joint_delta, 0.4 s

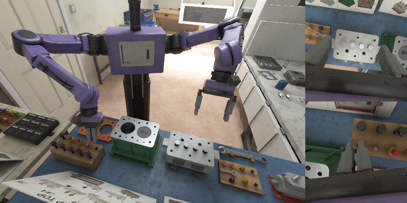R joints 118 52 47 117 55 66 57, 524 -235 155, 38 -4 -92, -12 -99 0, 11. L joints 132 49 53 95 91 69 -5, 608 233 340, 42 -19 -89, -42 -91 0, 94. Torso joints 776. Base. Camera 928 -45 701, -75 14 -65, 15 99 3

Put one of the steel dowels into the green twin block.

R538418560533545570542489 L500500500499500500499500 B500500500
